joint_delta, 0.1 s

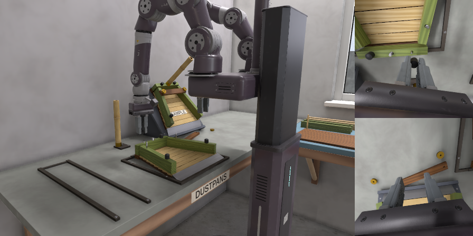R joints -8 32 26 129 -6 -7 13, 297 -150 160, 0 1 -100, -4 100 1, 44. L joints 9 19 62 91 0 7 -23, 347 236 118, 1 0 -100, 25 97 0, 16. Torso joints 823. Base. Camera -456 922 388, 64 -74 -20, -75 -66 0

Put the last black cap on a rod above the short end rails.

R629484523476570520212500 L492490504512509496499484 B500500500
